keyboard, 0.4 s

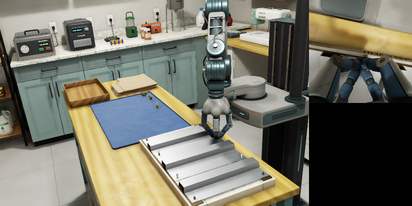R 194 590 1085, 0 100 0, -22 0 -98, 7, tips 0 -13 157, 14 0 157, 0 13 157, -14 0 157. Base. Camera 650, -3 37 93, 100 9 0

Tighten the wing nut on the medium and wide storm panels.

> d1 e46 x7 middle -1 0 -1
